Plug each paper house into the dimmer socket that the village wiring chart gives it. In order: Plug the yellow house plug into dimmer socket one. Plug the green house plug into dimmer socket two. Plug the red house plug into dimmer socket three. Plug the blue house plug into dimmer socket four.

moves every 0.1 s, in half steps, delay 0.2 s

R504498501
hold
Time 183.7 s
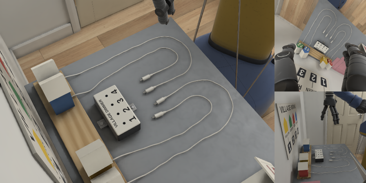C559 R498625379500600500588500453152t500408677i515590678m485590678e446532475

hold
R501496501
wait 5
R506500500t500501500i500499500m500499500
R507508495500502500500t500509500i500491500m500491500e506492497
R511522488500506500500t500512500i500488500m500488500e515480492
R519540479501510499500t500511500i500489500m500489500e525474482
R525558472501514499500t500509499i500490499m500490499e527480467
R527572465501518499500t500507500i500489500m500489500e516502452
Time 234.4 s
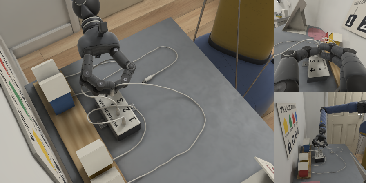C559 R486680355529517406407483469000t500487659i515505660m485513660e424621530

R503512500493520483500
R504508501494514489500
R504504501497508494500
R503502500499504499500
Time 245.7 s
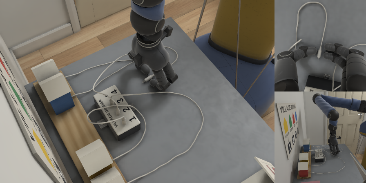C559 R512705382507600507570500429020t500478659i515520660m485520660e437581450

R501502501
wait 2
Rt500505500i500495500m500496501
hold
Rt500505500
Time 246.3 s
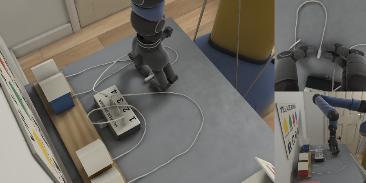C559 R513705381507600506570500429019t500479659i515520660m485520659e437581449

Rt500503500i500495500m500496501
Rt500503500i500495500
Rt500503500i500495500m500496501
Rt500503500i500495500m500496501
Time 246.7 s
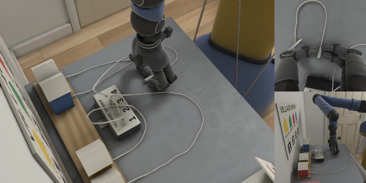C559 R513705381507600506570500429009t500484658i515515660m485515659e437581449

Rt500499500i500495500m500500501
Ri500495500m500502501
Rt500500499i500499499m500500501
Rt500504499i500498498m500498500
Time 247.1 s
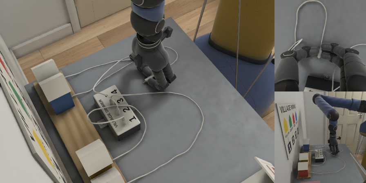C559 R513705381507600506570500429003t500486659i515511661m485512659e437581449

hold
hold
R503498503t500503498
R503494503t500504498i500497498m500497499
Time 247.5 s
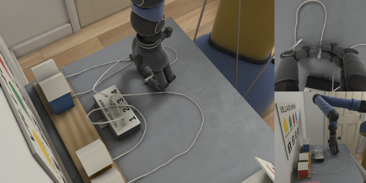C559 R513705381507600506570500429003t500486658i515510660m485512659e437581449

R501488501t500503498m500497499
R501478501
R501468501
R503466500e503476506
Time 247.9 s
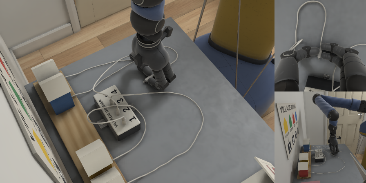C559 R512704381507600507570500429002t500487658i515510660m485513660e437581450

R504470501e506470503
R504480501e506478500
Re501490501
Rt500503498
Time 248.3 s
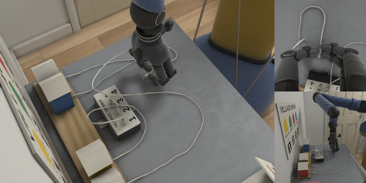C559 R513699382507600507570500429002t500487658i515510660m485512659e438576451

Rt500504498i500496498m500497499
R503496500m500496499
Rt500505498
Ri500495497m500495498
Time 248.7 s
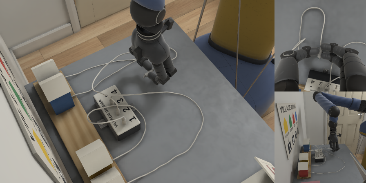C559 R512698382507600507570500429002t500487658i515510660m485512659e438574451

Rt500506497
R503496500t500507496i500494497m500495497
Rm500494497
Ri500493497
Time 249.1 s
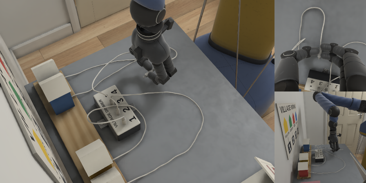C559 R513698381507600507570500429001t500487658i515509660m485512660e438574451

Rt500508496
Rt500509495i500492496m500493497
R500494500500504497500
R496488499498508493500t500510494m500492496
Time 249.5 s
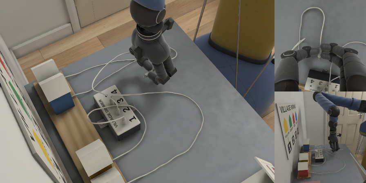C559 R513697381507600507570500429001t500487658i515509660m485512660e438574451

R490478496495514488500i500491495m500491496
R487472494493520483500
R484468494492524479500
R484464491490526475500t500512493i500490494m500490495
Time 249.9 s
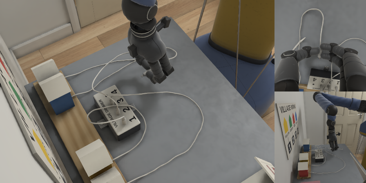C559 R511694380513599504564494424000t500487658i515509660m485512660e435575456

R481462491490528475500
R481462491490528475500
R482464490489528474500
R482468490489528474500
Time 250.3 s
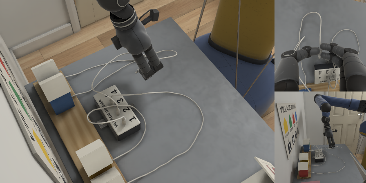C559 R507687378529595493546480414000t500488659i515508660m485512660e428580473

R481474491490528475500e479534589
R483480492490528475500e483532587
R483486492489528474500
R483492492489528474500
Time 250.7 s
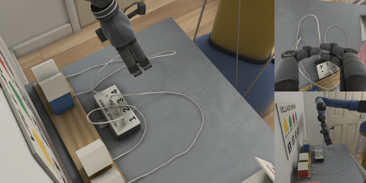C559 R504681376543588479523467408000t500488659i515508660m485512660e424586491

R483494492490528475500
R484494491489528474500
R484494491489528474500
R484496494487528475500
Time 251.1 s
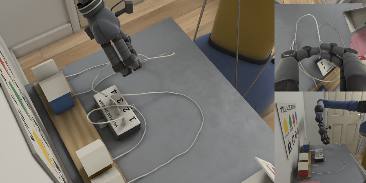C559 R500679373553577464498459409000t500488659i515508660m485512660e422594507

R485496492487528475500
R485496492487528475500
R485496492490528475500
R485496492490528475500
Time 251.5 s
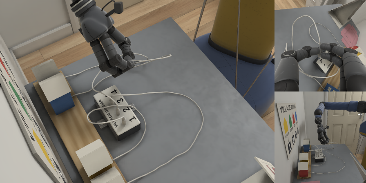C559 R496678371556564447472455415000t500488659i515508660m485512660e422602521

R485498492489528474500e507524549
R484500491487528475500e506520544
R482502490487530475500
R482504490489530474500
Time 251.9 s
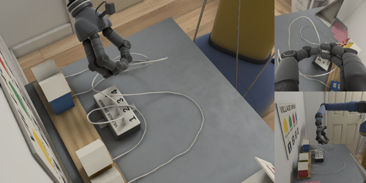C559 R492678369555550432448457426000t500488659i515508660m485512660e423607531

R482504490489530474500
R485506489489528476500
R485506489489528476500
R485504489487528475500
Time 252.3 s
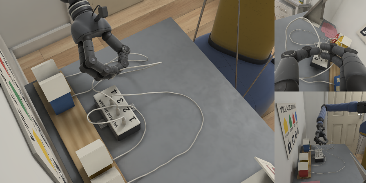C559 R488678366547535419427464442000t500488659i515508660m485512660e425611538

R484504488487530475500
R485506489489530474500
R488506489490528475500
R491508492489528476500
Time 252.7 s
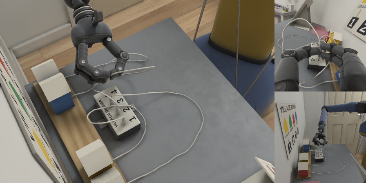C559 R483679363534522408411474461000t500488659i515508660m485512660e425616539

R495510493488528478500
R501512496489526479500
R503512497493520483500
R506508500495514490500
